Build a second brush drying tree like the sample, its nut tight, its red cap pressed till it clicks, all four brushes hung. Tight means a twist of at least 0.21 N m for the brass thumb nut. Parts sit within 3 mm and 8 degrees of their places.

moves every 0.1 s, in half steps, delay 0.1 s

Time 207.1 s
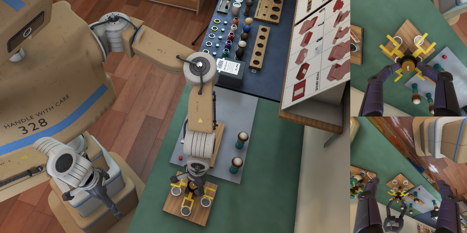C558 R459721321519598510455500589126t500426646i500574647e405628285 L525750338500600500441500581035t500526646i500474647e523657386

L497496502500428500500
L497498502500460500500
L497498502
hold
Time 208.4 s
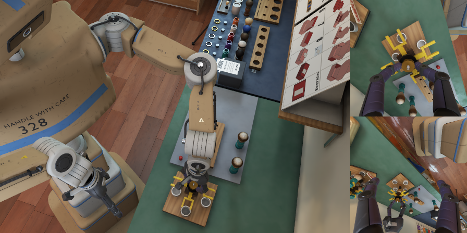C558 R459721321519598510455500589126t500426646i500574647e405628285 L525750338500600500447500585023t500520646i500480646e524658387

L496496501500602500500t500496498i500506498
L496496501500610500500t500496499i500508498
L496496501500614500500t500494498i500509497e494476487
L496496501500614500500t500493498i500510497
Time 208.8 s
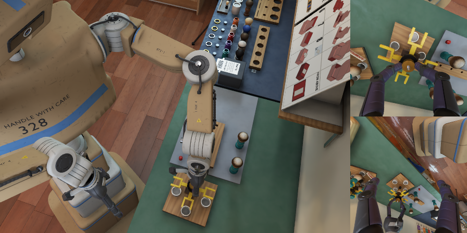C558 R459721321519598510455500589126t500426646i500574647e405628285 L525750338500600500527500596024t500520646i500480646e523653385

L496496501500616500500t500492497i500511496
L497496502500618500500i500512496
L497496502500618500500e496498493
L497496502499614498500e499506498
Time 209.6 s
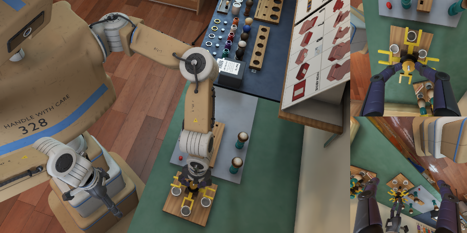C558 R459721321519598510455500589126t500426646i500574647e405628285 L525750338500600500594500465023t500520646i500481646e522650384

L497496502499616498500e498502497
L496496501502616499500e499508496
L497496502502618499500
L497496502500618500500e497502495
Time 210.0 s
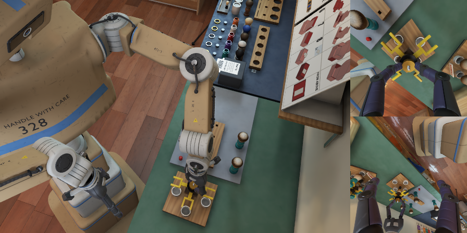C558 R459721321519598510455500589126t500426646i500574647e405629285 L525750338500600500532500405023t500520646i500481646e522649384

L497496502500616500500e503510501
L497496502500616500500e502506499
L497496502500618500500e496500493
L496496501500616500500e496504493
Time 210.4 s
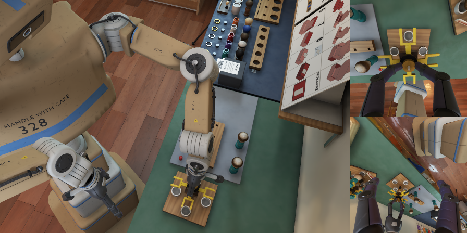C558 R459721321519598510455500589126t500426646i500574647e405628285 L525750338500600500447500415023t500520646i500481646e522650384

L496496501500614500500e501506497
L496496501498614501500
L496496501498596501500
L497496502499576498500
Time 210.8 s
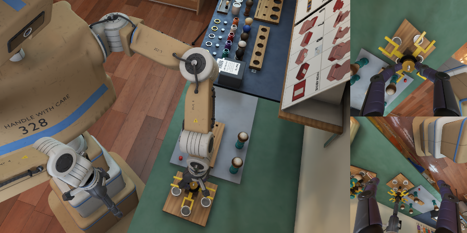C558 R459721321519598510455500589126t500426646i500574647e405628285 L525750338499600500402499481023t500520645i500480646e521649384

L497496502500542500500
Lt500493498i500510497
Lt500494498i500508497
Lt500496499i500504499
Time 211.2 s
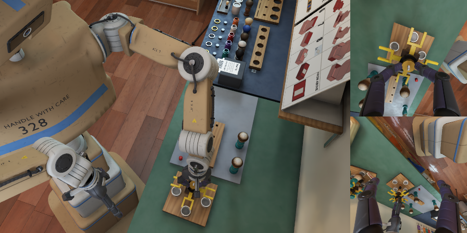C558 R459721321519598510455500589126t500426646i500574647e405628285 L525750338499600500400499499024t500520646i500480646e521648383

Lt500498499i500503499
L496496501499498498500t500499500i500501500
L496496501499494498500t500501500i500499500
L498496501500484500500t500503500i500498500
L498498501500472500500t500505500i500497500
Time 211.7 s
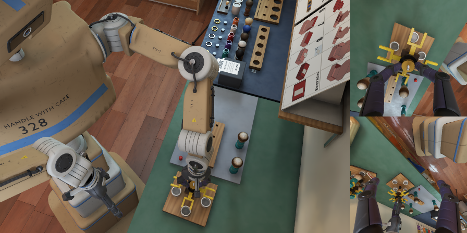C558 R459721321519598510455500589126t500426646i500574647e405628285 L525750338500600500400500493027t500522646i500478647e521648384

L497498502500448500500
L497496502500422500500i500497500
L497498502502404499500t500501500
L498498501502396499500t500501500
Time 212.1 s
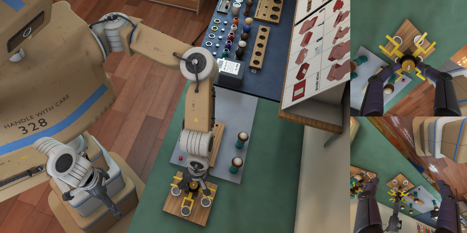C558 R459721321519598510455500589126t500426646i500574647e405628285 L525750338500600500418500443034t500526646i500475647e522651385

L497498502500390500500
L496496501500392500500
L496496501500392500500
L496498501500390500500
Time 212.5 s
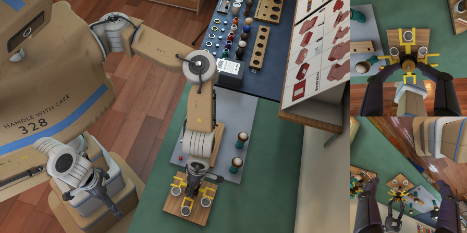C558 R459721321519598510455500589126t500426646i500574647e405628285 L525750338500600500487500401035t500526646i500474647e523656386

L498498501500390500500e499514496
L498496501500392500500
L497496502500392500500e498500494
L496498501502392499500
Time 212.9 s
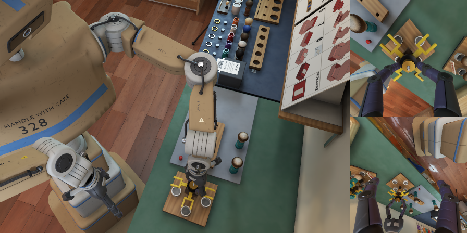C558 R459721321519598510455500589126t500426646i500574647e405628285 L525750338500600500564500423035t500526646i500474647e524658387

L496496501502390499500e493500490
L497496502500392500500e497496495
L496496501500390500500e496498493
L497496502500388500500e497500492
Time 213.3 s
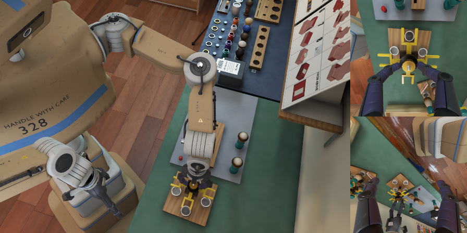C558 R459721321519598510455500589126t500426646i500574647e405628285 L525750338500600500600500496035t500526646i500474647e523657386

L497496502500390500500e498504494
L497498502500392500500e496502498
L497498502500392500500e497498492
L497496499500390500500
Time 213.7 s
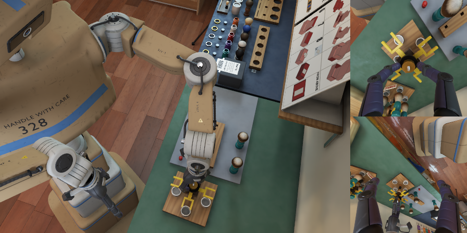C558 R459721321519598510455500589126t500426646i500574647e405628285 L525750338500600500570500571035t500526646i500474647e523657386

L497496499500390500500e496500493
L497498502500390500500
L497496502500390500500e498500494
L497496502500390500500e497496495
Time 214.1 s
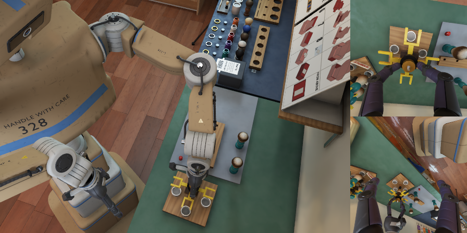C558 R459721321519598510455500589126t500426646i500574647e405628285 L525750338500600500495500600035t500526646i500474647e523658386

L496496501500390500500
L496496501500394500500e499514498
L497498502500410500500
L498496501500428500500
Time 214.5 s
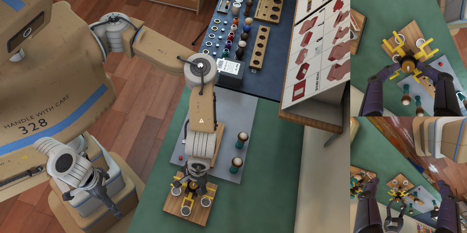C558 R459721321519598510455500589126t500426646i500574647e405629285 L525750338499600500422499563035t500526646i500474647e524659387

L498496501500462500500
L497498502
L496498501499498498500
hold
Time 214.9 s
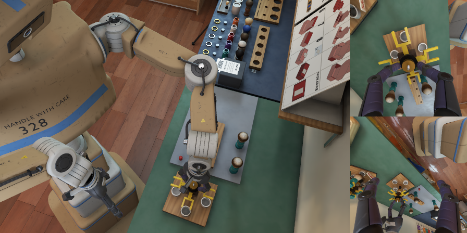C558 R459721321519598510455500589126t500426646i500574647e405629285 L525750338500600500415500553035t500526646i500474647e524660387

hold
L496496501500504500500t500496500i500505500
hold
L496496501500506500500t500496500i500505500
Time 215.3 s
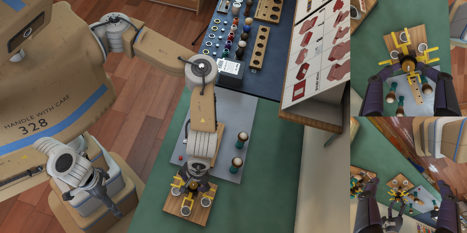C558 R459721321519598510455500589126t500426646i500574647e405629285 L525750338500600500416500555030t500523646i500477647e524660387

L496496501500512500500t500496500i500505500
L496496501500524500500t500496500i500501500
L497498502502538499500t500501500i500501499
L497498502502560499500t500497499i500506498e492486488
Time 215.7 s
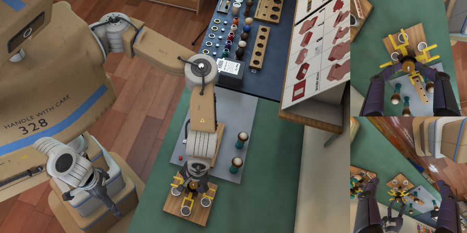C558 R459721321519598510455500589126t500426646i500574647e405629285 L525750338500600500432500573026t500521646i500479647e524660387

L496496501500584500500t500494498i500512496
L496496501500602500500t500491497i500515495
L497496502500612500500
L496496501500614500500e494476487
